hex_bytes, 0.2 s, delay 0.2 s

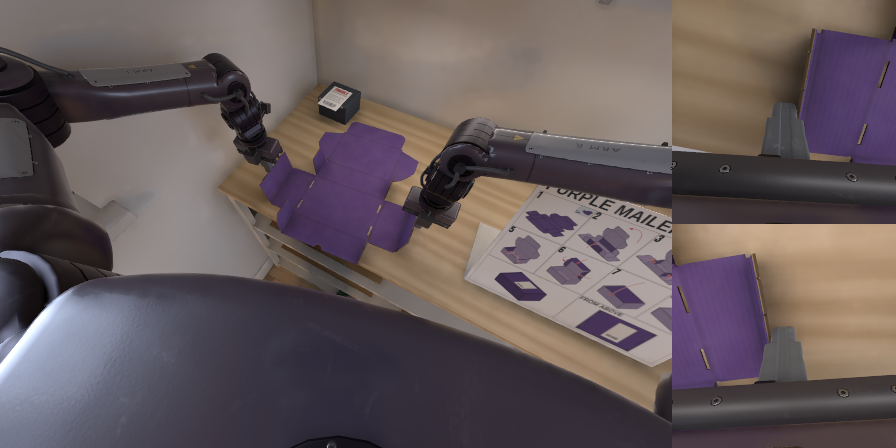R 218 562 299, 5 99 10, 89 0 -46, 0. L -199 561 485, 4 99 11, 93 0 -36, 0. Base. Camera 632, 0 88 47, 100 0 0

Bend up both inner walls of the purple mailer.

7F07FB8E37F17967F5FFF7F48128E180C79D80AFC8800800800
